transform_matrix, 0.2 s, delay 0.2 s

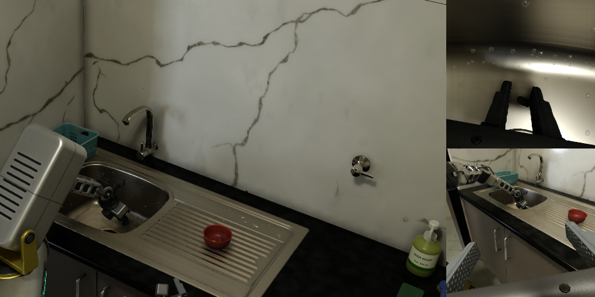R 348 -67 1080, -8 97 -22, 96 14 26, 110. L 328 753 681, 39 33 -86, 64 -77 0, 25. Camera 223 -1062 2021, 21 85 -48, 98 -19 10
right matrix: -0.283 0.956 -0.083 0.348 0.192 0.141 0.971 -0.067 0.940 0.258 -0.224 1.080; gripper: 0.110
left matrix: 0.661 0.643 0.387 0.328 0.553 -0.766 0.329 0.753 0.508 -0.004 -0.861 0.681; gripper: 0.025

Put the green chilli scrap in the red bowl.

left matrix: 0.664 0.643 0.381 0.321 0.556 -0.766 0.323 0.747 0.500 -0.003 -0.866 0.681
